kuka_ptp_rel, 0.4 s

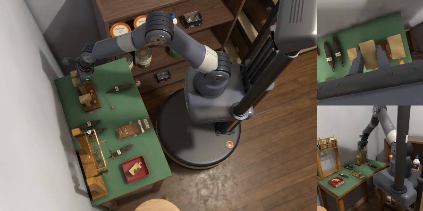R joints 8 51 70 17 38 -35, 684 -45 929, 40 12 -91, 28 -96 0, 29. Torso joints 521. Camera 419 605 2236, -7 -36 -93, -100 9 4

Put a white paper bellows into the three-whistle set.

PTP_REL {A1 0.00, A2 1.36, A3 0.12, A4 0.59, A5 -1.41, A6 -0.74}
GRIP(0.0)
